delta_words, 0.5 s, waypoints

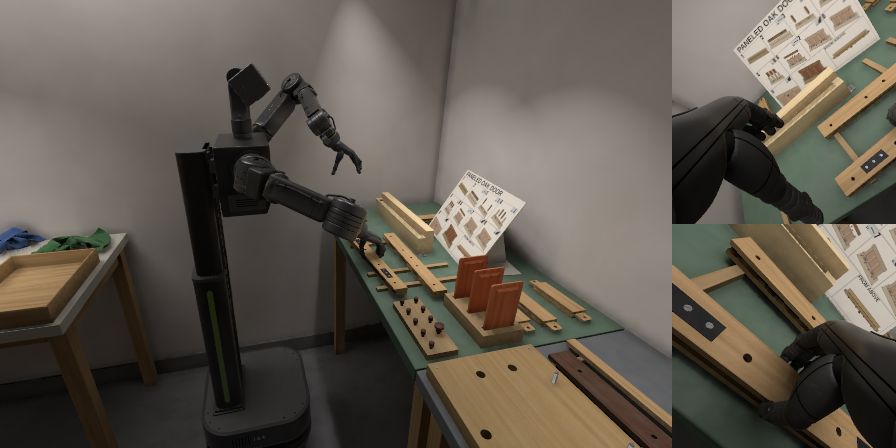R 124 610 1134, 1 100 0, 95 -1 33, 38, tips 13 14 104, 18 64 105, 3 65 105, -11 65 102, -23 60 92. L 38 334 1273, 0 100 0, -97 0 -24, 81, tips 13 10 103, 18 -89 104, 3 -89 105, -11 -90 102, -24 -88 86. Base. Camera 640, 0 39 92, 100 0 0

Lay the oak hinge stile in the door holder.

R right 7 up 46 away 6 tipaway 2 cw 4 tipleft 1 close 15t503534488i499480495m500488497r500494499l500497500 L right 41 down 2 away 15 tipnear 11 ccw 14 tipleft 1 close 35t500479501i500522501m500523500r500523500l501515506 B500500500
